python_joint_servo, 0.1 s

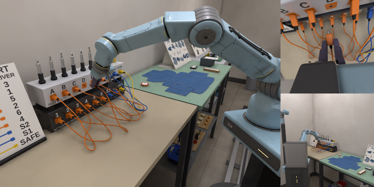R joints -2 55 -35 62 7 49 7, 766 -213 1043, 36 -34 -87, -69 -72 0, 15. Torso joints 566. Base. Camera 733 525 1325, -20 -89 -41, -98 22 1
arm.servo_j([-0.044, 0.964, -0.607, 1.081, 0.116, 0.855, 0.123])
arm.gripper.move(0.015)
torso.move(0.566)
base.move(0.000, 0.000, 0.000)

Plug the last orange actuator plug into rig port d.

arm.servo_j([0.017, 1.039, -0.608, 0.967, 0.118, 0.897, 0.137])
arm.gripper.move(0.000)
